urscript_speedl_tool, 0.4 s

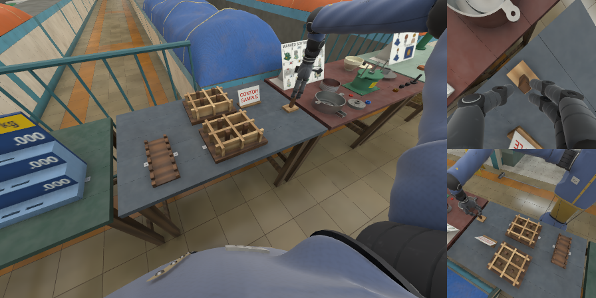R 440 490 846, 0 100 0, -33 0 -94, 28, tips 0 -26 177, 15 25 178, -15 25 178. Base. Camera 598, 0 77 64, 100 0 0

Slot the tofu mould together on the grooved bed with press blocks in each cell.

speedl(in_tool([-0.001, 0.000, 0.044, 0.00, 0.00, 0.00]), a=5)
rq_move(208)
set_thumb([0.000, 0.000, 0.000])
set_index([0.000, 0.000, 0.000])
set_middle([0.000, 0.000, 0.000])
set_base([0.000, 0.000, 0.000])
